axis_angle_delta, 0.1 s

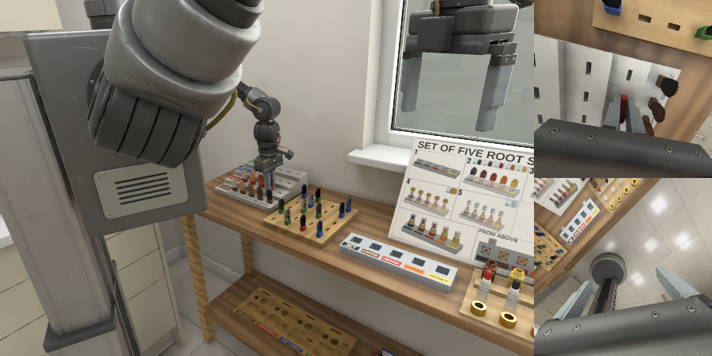R 430 -324 471, 0 0 -100, 0 -100 0, 110. L 464 395 51, 0 0 -100, -89 -45 0, 11. Base. Camera 53 -639 584, 33 85 -41, 92 -38 -6

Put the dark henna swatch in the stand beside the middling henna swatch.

right position: 0.0 0.0 0.0
left position: 0.0 0.0 0.0; rotation: -0.73 0.63 0.25 0.1; gripper: 2.5
base: 0.0 0.0 0.0
